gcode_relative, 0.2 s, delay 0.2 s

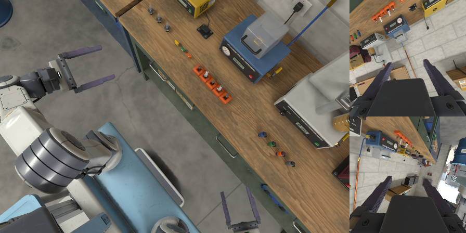R 546 -228 1150, 50 85 -19, -87 48 -13, 80. L 477 344 1369, 93 -17 -33, 27 92 29, 80. Camera 437 -15 1983, 15 16 -98, 76 -65 1

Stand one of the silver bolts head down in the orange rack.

T1 G91 G1 X8.7 Y3.3 Z0.6 A-4.6 B-0.7 C1.5 S37.5
T2 G91 G1 X10.5 Y-1.7 Z-7.5 A3.3 B2.5 C-2.9 S24.7
